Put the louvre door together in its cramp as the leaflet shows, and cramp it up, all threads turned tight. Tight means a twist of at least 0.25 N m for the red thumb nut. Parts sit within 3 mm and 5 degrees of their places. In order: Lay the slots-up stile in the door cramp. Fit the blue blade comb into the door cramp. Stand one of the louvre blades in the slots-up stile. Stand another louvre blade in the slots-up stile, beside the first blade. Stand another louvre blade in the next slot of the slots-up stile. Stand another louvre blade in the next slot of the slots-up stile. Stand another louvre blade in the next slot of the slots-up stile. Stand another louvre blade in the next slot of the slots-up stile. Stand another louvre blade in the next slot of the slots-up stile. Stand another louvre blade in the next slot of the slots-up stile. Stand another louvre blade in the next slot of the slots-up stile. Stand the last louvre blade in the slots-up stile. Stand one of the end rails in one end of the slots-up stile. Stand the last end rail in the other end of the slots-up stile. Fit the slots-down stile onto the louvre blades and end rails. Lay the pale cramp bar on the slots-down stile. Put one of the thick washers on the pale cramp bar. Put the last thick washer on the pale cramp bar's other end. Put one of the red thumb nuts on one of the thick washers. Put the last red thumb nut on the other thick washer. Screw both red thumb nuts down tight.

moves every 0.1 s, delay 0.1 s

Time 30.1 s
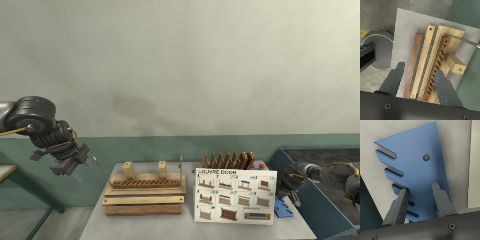C534 R648712332500600500400500499041e633594293 L402623322500600500500500600052e360536281

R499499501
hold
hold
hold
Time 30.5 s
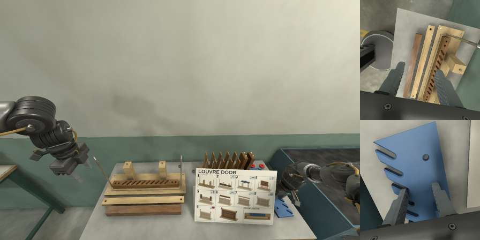C534 R648711333500600500400500499041e633594294 L402623322500600500500500600052e360536281

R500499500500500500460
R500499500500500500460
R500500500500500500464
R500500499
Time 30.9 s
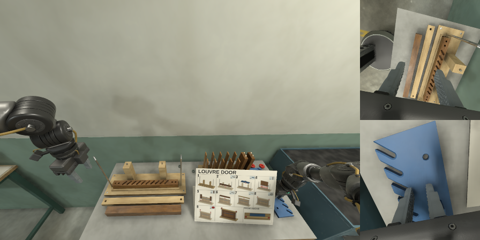C534 R648711333500600500400500499015e633594294 L402623322500600500500500600052e360536281

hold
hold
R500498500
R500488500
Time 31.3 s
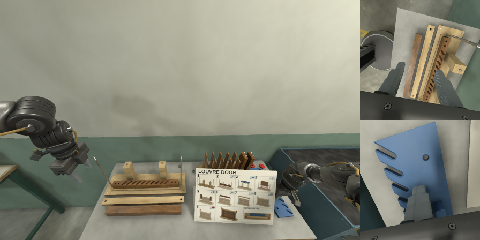C534 R647711333500600500400500499000e633594294 L402623322500600500500500600052e360536281

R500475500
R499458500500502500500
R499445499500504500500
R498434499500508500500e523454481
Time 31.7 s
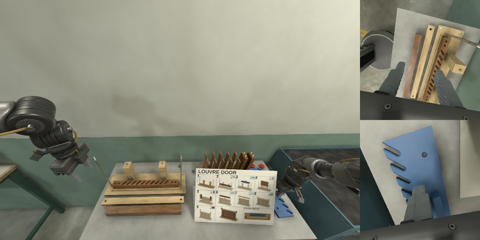C534 R647700333500600500400500500000e637587291 L402623322500600500500500600052e360536281

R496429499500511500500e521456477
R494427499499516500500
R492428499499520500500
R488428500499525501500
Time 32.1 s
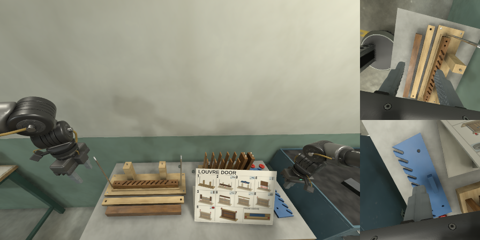C534 R646674333500600501401500517000e646571282 L402623322500600500500500600052e360536281

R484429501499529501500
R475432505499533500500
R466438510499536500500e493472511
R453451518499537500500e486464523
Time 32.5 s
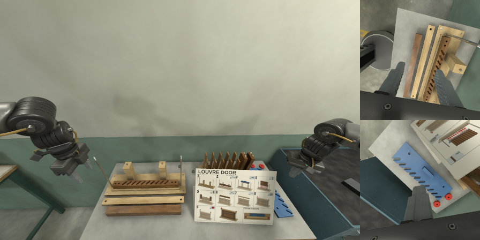C534 R636644334500600501419499558000e648560277 L402623322500600500500500600052e360536282

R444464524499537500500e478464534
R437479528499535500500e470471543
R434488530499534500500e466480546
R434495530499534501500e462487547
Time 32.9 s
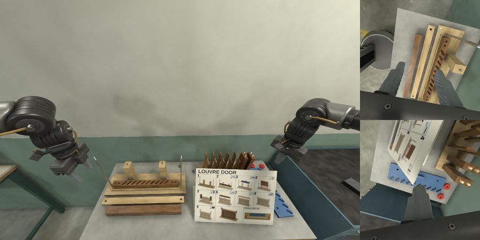C534 R618634343501600501449500586000e642550287 L402623322500600500500500600052e360536281

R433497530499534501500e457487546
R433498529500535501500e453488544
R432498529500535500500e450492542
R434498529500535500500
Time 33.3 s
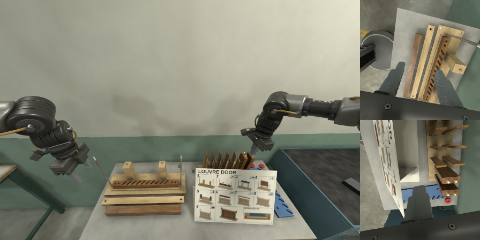C534 R592633355500600500492500600000e626544305 L402622322500600500500500600052e360536281

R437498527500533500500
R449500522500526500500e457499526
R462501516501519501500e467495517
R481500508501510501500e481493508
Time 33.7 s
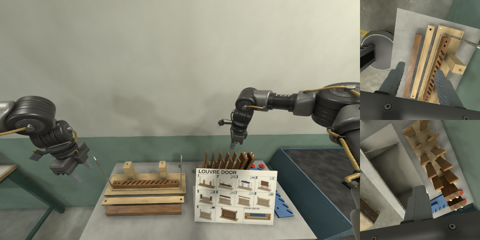C534 R570633365501600500532500595000e608544319 L402623322500600500500500600052e360536281

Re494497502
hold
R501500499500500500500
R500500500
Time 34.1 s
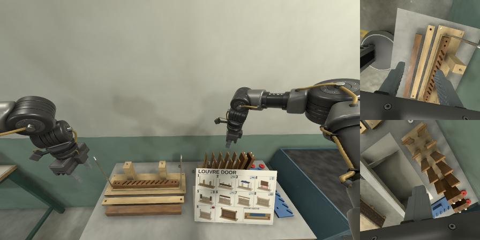C534 R567632366500600500537500593000e603542321 L402623322500600500500500600052e360536281

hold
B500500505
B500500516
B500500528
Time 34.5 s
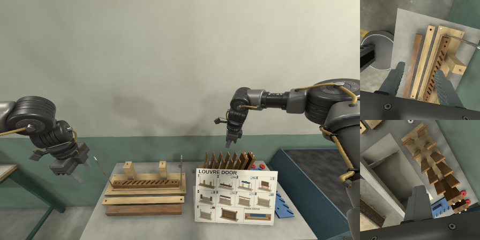C534 R567633366500600500537500593000e603542320 L402623322500600500500500600052e360536282

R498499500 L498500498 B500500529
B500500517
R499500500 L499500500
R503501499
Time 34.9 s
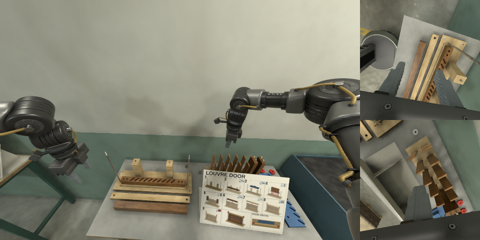C534 R567632367500600500537500593000e603542321 L402623322500600500500500600052e361536281

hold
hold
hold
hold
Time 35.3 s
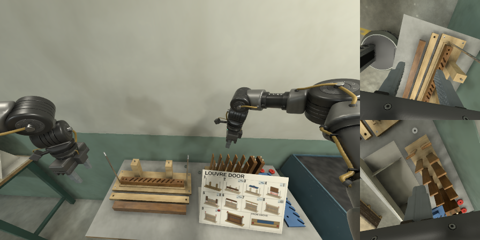C534 R566633366500600500537500593000e601542321 L401622322500600500500500600052e359536281

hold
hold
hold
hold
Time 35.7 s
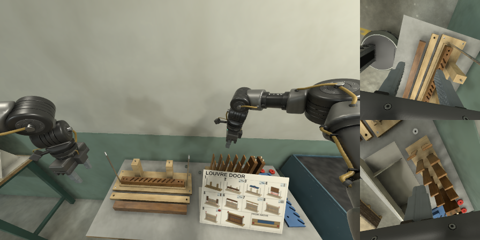C534 R567632366500600500537500593000e603542321 L402623322500600500500500600052e360536281

hold
R512505497500504500540
R526512493500509500540
R545521489500515500540
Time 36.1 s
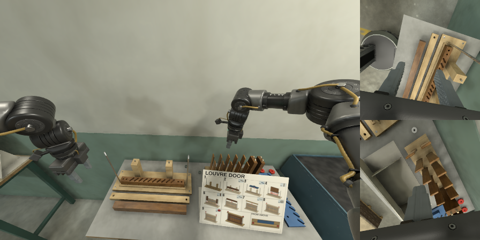C534 R569634366500600500540500592003e604543321 L402623322500600500500500600052e360536281

R558527487500519500532
R566531485500522500500
R567531484500523500500e539519475
R566530484500523500500e537517473
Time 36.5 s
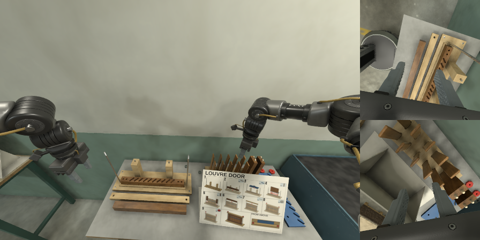C534 R590644361500600500562500579042e617550314 L401622322500600500500500600052e359536281

R565529484500522500500
R564530483500522500500
R565532483501522500500
R565533483501522500500
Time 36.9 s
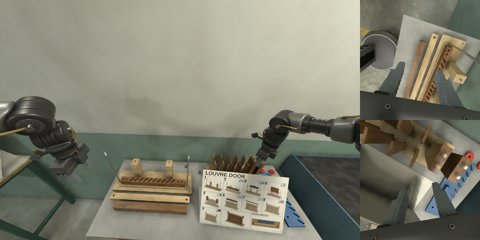C534 R616656354500600500582500557042e631557303 L402623322500600500500500600052e360536281

R564535485500522500500
R560538485500522500500
R555543485500524499500
R542549482500526499500
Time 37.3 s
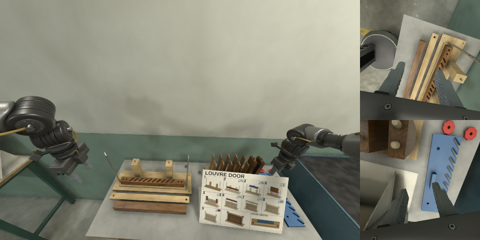C534 R639670347499600500595501530042e637566296 L401623322500600500500500600052e360536281

R528552481500526499500
R514546486501519500500
R505535493501510500500
R500520498
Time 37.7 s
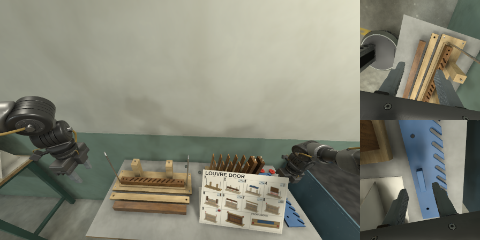C534 R650688341500600500600500501042e637579294 L401623322500600500500500600052e360536281

hold
hold
R499499499
hold
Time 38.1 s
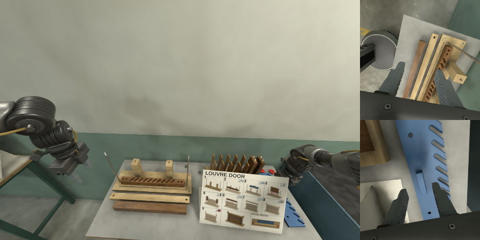C534 R650692341500600500600500500042e637582294 L402623322500600500500500600052e360536281

hold
R500515500
R500530500
R500542500
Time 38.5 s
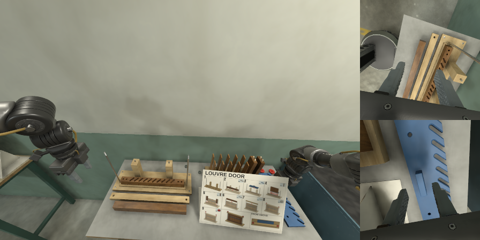C534 R649695341500600500600500500042e636583295 L402623322500600500500500600052e360536281

R500542501
R500535500
R500524499
R500512499
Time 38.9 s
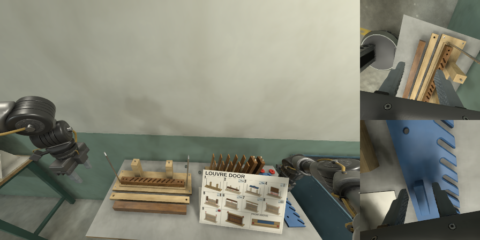C534 R650709341500600500600500500042e628596298 L402623322500600500500500600052e360536281

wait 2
R500500500
hold
R500500500500500500460
R500500500500500500460
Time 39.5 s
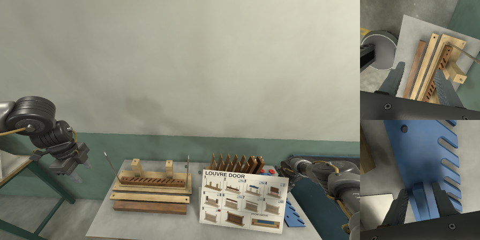C534 R650711341500600500600500500042e626599299 L402623322500600500500500600052e360536281

R500500500500500500460
R500500500500500500466
hold
hold
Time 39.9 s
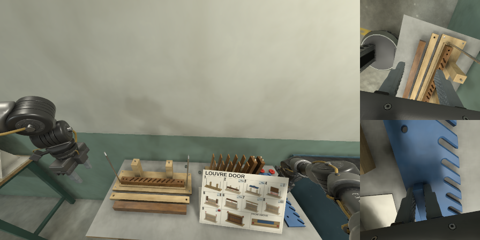C534 R650711341500600500600500500016e626600299 L402623322500600500500500600052e360536281

R500494500
R500483500
R501471500
R501462500e521464494
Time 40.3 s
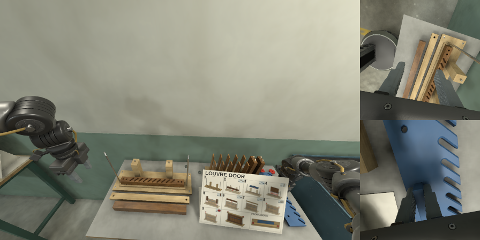C534 R649708341500600501600500500016e627597298 L401623322500600500500500600052e360536281

R501452502500499500500
R502441505499498500500
R504433508499496500500
R504430511500494500500
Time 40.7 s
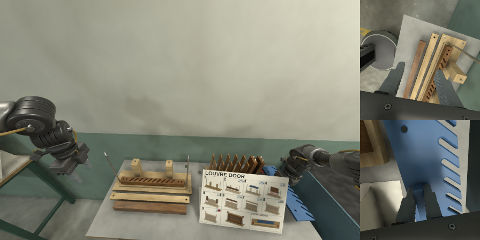C534 R650689342500600500600500501016e635583295 L402623322500600500500500600052e360536281

R502429513500490500500
R498430513500486500500
R488431511500480500500e502462498 Le500501500
R476434507500473500500e503462495
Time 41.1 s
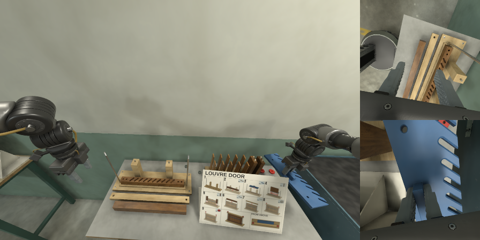C534 R651663347500600501599500516016e640568292 L401623322500600500500500600052e360536281

R461442501500465500500e503466493
R449453494499459500500
R440463489499455500500
R436471487500455500500
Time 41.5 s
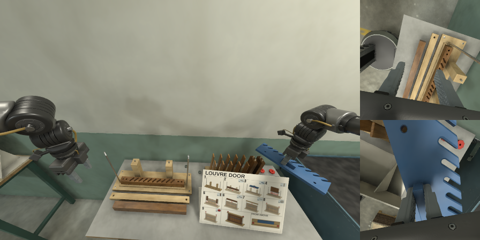C534 R635642347500600500580500559016e641555289 L402622322500600500500500600052e360536281

R434479485500455500500
R434484484500456500500e491487510
R442488486499462500500e489487513
R454491488499471500500e488488513
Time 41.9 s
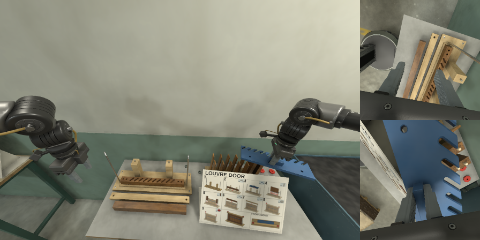C534 R611634342500600501534499594016e640550290 L402623322500600500500500600052e360536281

R470494492499482501500
R485497496500491501500
hold
hold
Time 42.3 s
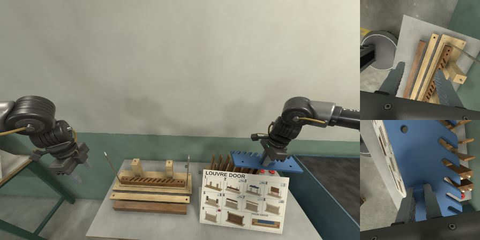C534 R601632339500600500513500599016e637547293 L402622322500600500500500600052e360536281

hold
B500500501
B500500510
B500500526
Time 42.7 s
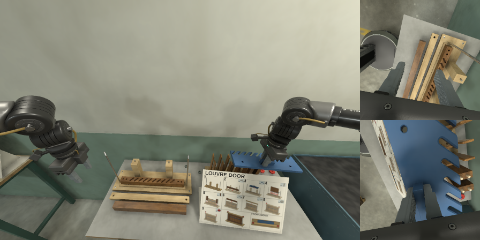C534 R601633339499600500513500599016e637547293 L401622322500600500500500600052e360536281

R498498500500500499500 L498500499 B500500544
R497498501 B500500557
R496498501 L496501498 B500500565
B500500566
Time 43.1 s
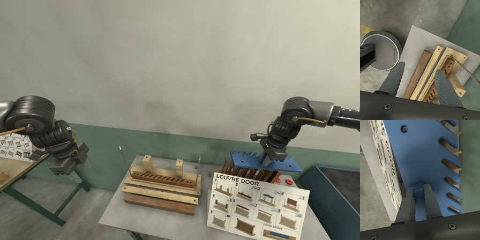C534 R600633339500600500513500599016e638546290 L401622322500600500500500600052e361536284

B500500560
B500500550
B500500535
L503499500 B500500516
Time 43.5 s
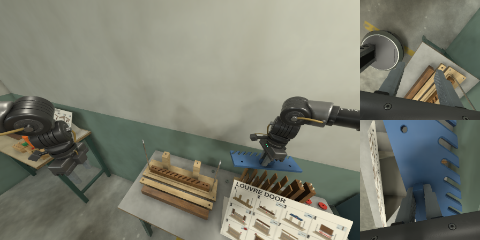C534 R601632339500600500513500599016e638546292 L401623321500600500500500600052e361536282

R503500498 L503499502
hold
hold
hold
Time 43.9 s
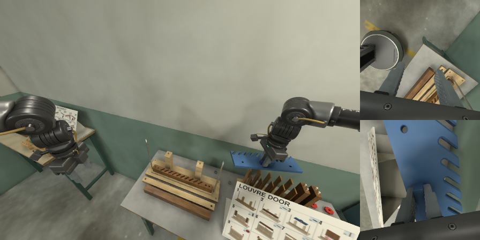C534 R601633339500600500513500599016e637547294 L402622322500600500500500600052e360536281

hold
hold
L499500499
hold
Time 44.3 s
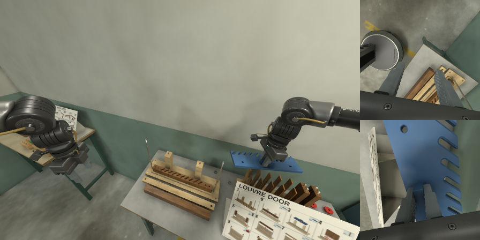C534 R601632339500600500513500599016e637547294 L402622322500600500500500600052e360536281

R501499500
hold
hold
R490490495500493500500e496488501
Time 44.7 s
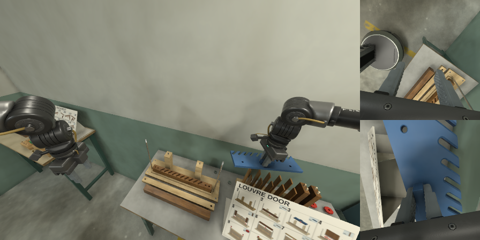C534 R601633339500600500513500599016e637547294 L401622322500600500500500600052e360536281

R478480491500485500500e492480503
R463468488500473500500e485472508
R451463486500465500500e477464512
R441466491500456500500e466461520
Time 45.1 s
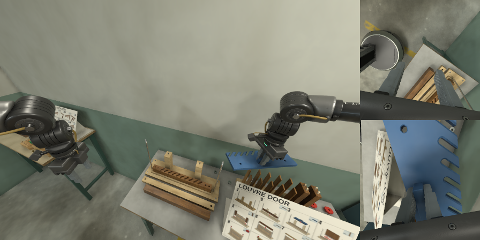C534 R591625336500600500488500599016e634541295 L401622322500600500500500600052e359536281

R435475498500451499500e456467528
R431490508500448500500e447479536
R431504518500447500500e441489540
R435515525499448500500e440502541
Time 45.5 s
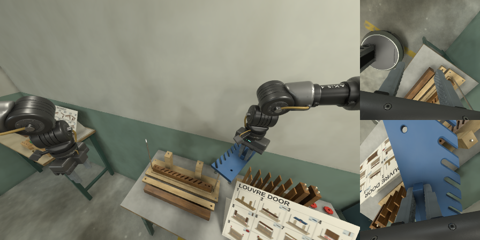C534 R567617337501600500431500572016e619528305 L402622322500600500500500600052e360536281

R437522530500449500500
R440527532500450501500
R443529534501450501500
R446532536500450501500
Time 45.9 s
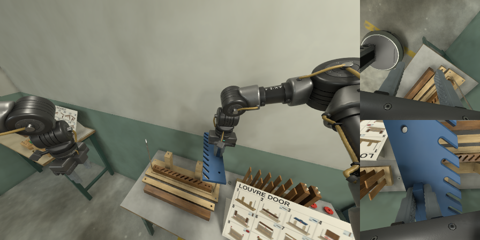C534 R543626348501600499401501512016e595531320 L401623322500600500500500600052e360536281

R448534538501449501500e435519519
R450537540501448501500e432526516
R453537541501447501500e435533512
R456538539501448501500e440541508
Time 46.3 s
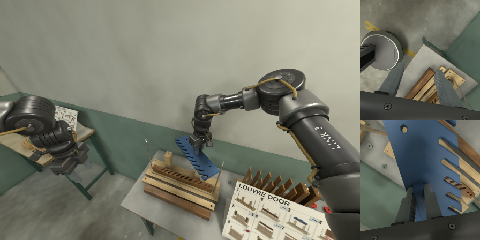C534 R524639363501600499416500446016e570539329 L402622322500600500500500600052e360536281

R460538535501451501500e444548504
R472535524501464501500e457546500
R485529513501480501500
R496518506501492500500
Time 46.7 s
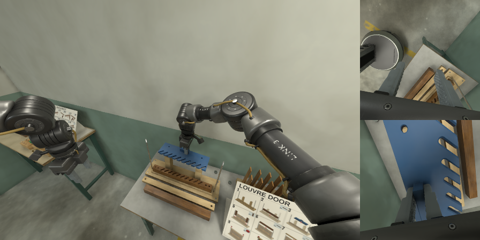C534 R510653374501600499459500409016e548555331 L402622322500600500500500600052e360536281

hold
hold
R500499499
R499499499500500501500
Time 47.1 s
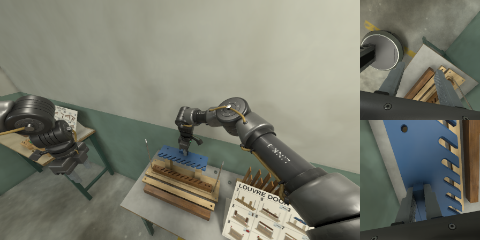C534 R509656376501600500463500407016e545560331 L401622322500600500500500600052e360536281

hold
R501499500
hold
hold
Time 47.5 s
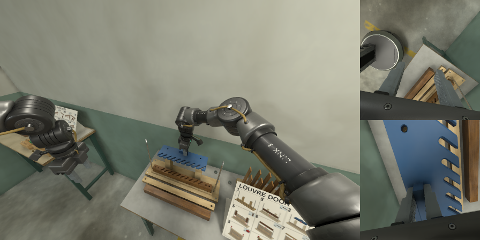C534 R510656375500600500463500407016e546560331 L402622322500600500500500600052e360536281

hold
R501500500
hold
hold
hold
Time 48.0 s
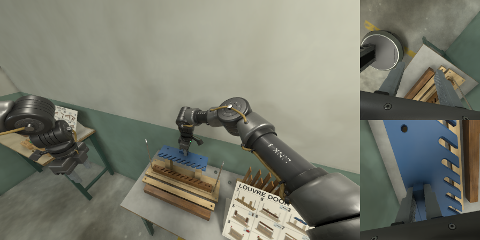C534 R510657376500600500463500407016e546560331 L402622322500600500500500600052e360536281

R500507500
R500514500500501501500
R500517500e499516501
R500513500e500514501
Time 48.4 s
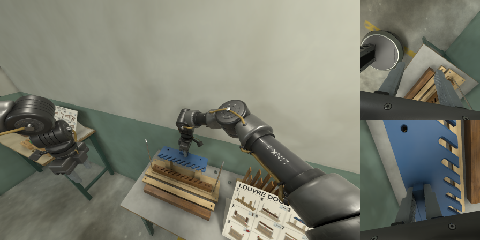C534 R510660376500600500462500407016e545562332 L401622322500600500500500600052e360536281

R500510500e499513500
R500510499
R500509499
R500510499
